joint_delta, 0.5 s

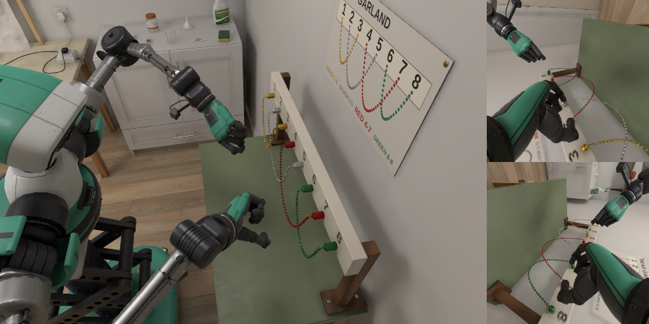R joints 139 73 -107 113 110 -47 -75, 568 -218 275, 79 -4 -61, -5 99 -13, 23, tips 17 21 107, 17 73 108, 6 44 74, -10 40 66, -21 39 59. L joints 140 50 -109 113 95 -39 -44, 571 63 276, 78 4 -62, 5 99 12, 23, tips 17 -20 106, 17 -74 107, 7 -43 74, -10 -40 66, -21 -39 59. Torso joints 172. Base. Camera 473 -562 869, 10 67 -73, 99 -17 -2

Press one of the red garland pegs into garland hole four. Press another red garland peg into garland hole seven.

done
